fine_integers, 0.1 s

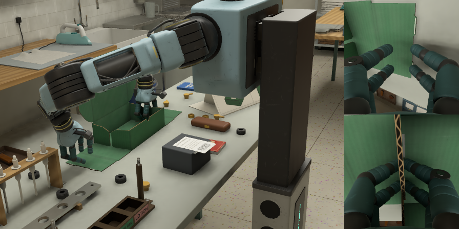R 505 -227 17, 0 0 -100, -2 100 0, 0, tips 19 -4 130, 19 8 131, -19 7 128, -19 -5 127. L 491 175 46, 1 -43 -90, -2 90 -43, 24, tips 19 20 131, 19 -20 131, -19 -20 131, -19 20 131. Base. Camera -419 1114 662, 48 -80 -36, -86 -50 -4
50507,-22724,1743,-259,31398,62,0,1864,-449,13020,1857,761,13063,-1857,750,12753,-1857,-516,12714,49116,17471,4586,-322,30575,-6853,2413,1866,2019,13097,1857,-2014,13069,-1857,-2005,13098,-1857,2028,13132,0,0,0

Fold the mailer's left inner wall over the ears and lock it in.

50596,-22776,996,-246,31369,8,0,1849,1919,11479,1857,-2800,10488,-1857,-1948,11027,-1857,2105,10986,49168,18120,3625,-332,30556,-7056,2463,1900,2044,13103,1857,-1995,13150,-1857,-1964,13102,-1857,2053,13138,4,3,3
